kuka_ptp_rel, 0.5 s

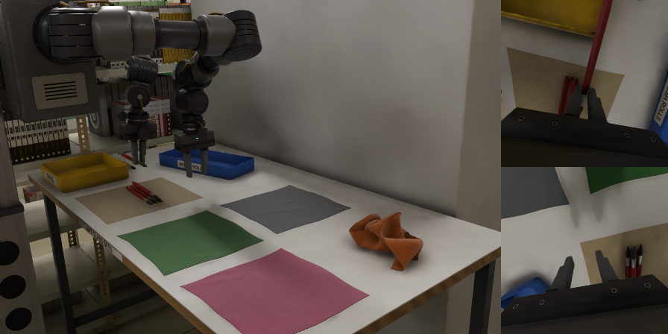R joints 89 12 -117 111 -65 -11 97, 422 -106 83, 0 0 -100, -100 1 0, 41. L joints 87 15 -117 123 -67 -12 105, 345 127 86, -9 1 -100, 100 -2 -9, 13. Torso joints 808. Base. Camera -282 -1322 514, 57 77 -29, 80 -60 -4

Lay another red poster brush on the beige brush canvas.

R: PTP_REL {A1 0.04, A2 0.03, A3 0.02, A4 -0.01, A5 -0.01, A6 0.06, A7 -0.03}
L: PTP_REL {A1 -2.23, A2 -17.49, A3 2.36, A4 -5.85, A5 -2.18, A6 0.45, A7 11.68}
L: GRIP(9.2)
